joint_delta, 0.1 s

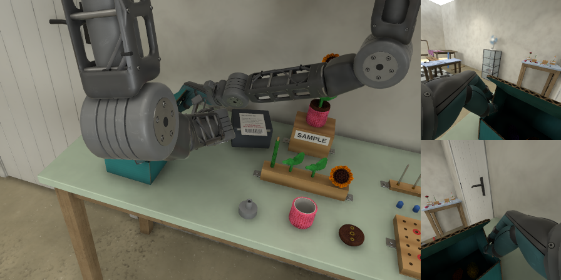R joints -10 9 -36 78 -30 -4 82, 393 33 891, 18 67 -72, 98 -8 17, 2, tips 17 34 126, 21 52 126, 4 50 123, -12 49 121. L joints -24 3 -42 81 -71 -92 173, 243 174 889, 64 26 -73, 18 -97 -19, 1, tips 17 -37 125, 21 -56 127, 4 -51 124, -12 -47 121. Torso joints 629. Base. Camera -440 314 1452, 71 -35 -61, -40 -91 5

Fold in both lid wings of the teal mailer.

R502499496494498502498498t496519493i499489496m500500500r500500500 L497496507497493516495499t494486495i500516494m500500499r500501500 B500500500
